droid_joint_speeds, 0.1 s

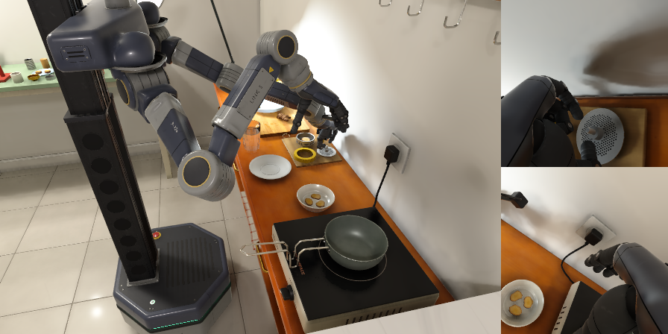R joints 62 72 -50 105 60 -99 24, 491 -315 291, 0 0 -100, 100 0 0, 96, tips 15 -12 123, 21 106 124, 4 106 125, -13 107 122, -28 104 102. L joints -24 67 -49 22 8 -75 83, 660 -35 38, 0 0 -100, -82 -58 0, 16, tips 17 -25 106, 17 -68 107, 6 -44 74, -10 -40 66, -22 -40 59. Torso joints 541. Base. Camera 195 -991 688, 15 80 -58, 98 -20 -2

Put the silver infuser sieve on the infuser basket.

[-0.01, 0.00, 0.00, 0.00, 0.00, 0.00, 0.01, 0.00, 0.000, 0.000, 0.000, 0.000, 0.000, 0.000, 0.000, 0.000, 0.000, 0.000, 0.000, 0.000, 0.000, 0.000, 0.000, -0.04, -0.07, 0.00, -0.15, -0.03, 0.21, 0.01, 0.84, 0.000, -0.009, 0.006, 0.004, 0.014, 0.006, 0.000, 0.000, 0.000, 0.000, 0.000, 0.000, 0.000, 0.000, 0.000, 0.000, 0.000, 0.000, 0.00]
